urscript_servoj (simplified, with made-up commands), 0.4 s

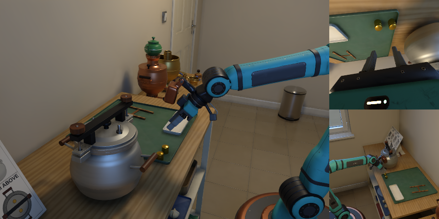R joints -16 -17 121 -10 38 16, 600 128 139, 62 7 -78, -10 99 1, 44. Camera 414 994 601, 22 -88 -42, -97 -26 4
servoj([-0.2741, -0.2942, 2.1084, -0.1693, 0.6602, 0.2707])
rq_move(152)

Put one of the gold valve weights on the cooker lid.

servoj([-0.2549, -0.2988, 2.2330, -0.2192, 0.4543, 0.3037])
